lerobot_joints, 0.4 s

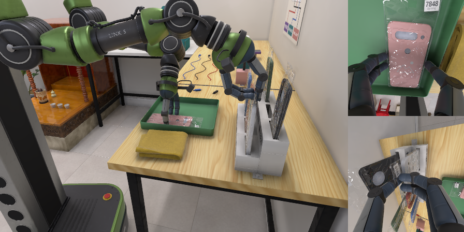R joints -2 17 86 -19 -39 -155, 727 -228 987, 43 -3 -90, -87 24 -42, 0, tips 0 -14 148, 12 -5 134, -12 -5 133. L joints -21 18 64 40 -80 91, 524 -22 823, 0 0 -100, -23 -97 0, 77, tips 0 49 145, 12 -46 146, -12 -46 146. Torso joints 730. Base. Camera 568 -723 1203, -4 88 -47, 100 2 -4
{"right_j1.pos": -2.0, "right_j2.pos": 16.7, "right_j3.pos": 85.7, "right_j4.pos": -19.2, "right_j5.pos": -39.3, "right_j6.pos": -154.6, "right_grip.pos": 0, "right_thumb_x.pos": 0.0, "right_thumb_y.pos": -14.1, "right_thumb_z.pos": 148.0, "right_index_x.pos": 11.5, "right_index_y.pos": -4.7, "right_index_z.pos": 134.0, "right_middle_x.pos": -11.5, "right_middle_y.pos": -5.0, "right_middle_z.pos": 132.8, "left_j1.pos": -20.9, "left_j2.pos": 18.5, "left_j3.pos": 64.3, "left_j4.pos": 40.1, "left_j5.pos": -79.5, "left_j6.pos": 91.1, "left_grip.pos": 61, "left_thumb_x.pos": 0.0, "left_thumb_y.pos": 48.6, "left_thumb_z.pos": 145.4, "left_index_x.pos": 11.5, "left_index_y.pos": -46.2, "left_index_z.pos": 146.5, "left_middle_x.pos": -11.5, "left_middle_y.pos": -45.8, "left_middle_z.pos": 146.5, "t1.pos": 729.6, "forward.pos": 0.0, "left.pos": 0.0, "turn_left.pos": 0.0}

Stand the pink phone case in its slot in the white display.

{"right_j1.pos": -2.0, "right_j2.pos": 16.7, "right_j3.pos": 85.3, "right_j4.pos": -19.5, "right_j5.pos": -38.9, "right_j6.pos": -154.3, "right_grip.pos": 0, "right_thumb_x.pos": 0.0, "right_thumb_y.pos": 4.7, "right_thumb_z.pos": 140.2, "right_index_x.pos": 11.5, "right_index_y.pos": -17.5, "right_index_z.pos": 124.3, "right_middle_x.pos": -11.5, "right_middle_y.pos": -16.5, "right_middle_z.pos": 124.2, "left_j1.pos": -20.9, "left_j2.pos": 18.4, "left_j3.pos": 64.7, "left_j4.pos": 40.1, "left_j5.pos": -79.7, "left_j6.pos": 91.2, "left_grip.pos": 49, "left_thumb_x.pos": 0.0, "left_thumb_y.pos": 41.4, "left_thumb_z.pos": 145.4, "left_index_x.pos": 11.5, "left_index_y.pos": -39.7, "left_index_z.pos": 146.5, "left_middle_x.pos": -11.5, "left_middle_y.pos": -38.4, "left_middle_z.pos": 146.5, "t1.pos": 729.5, "forward.pos": 0.2, "left.pos": 0.0, "turn_left.pos": 0.0}
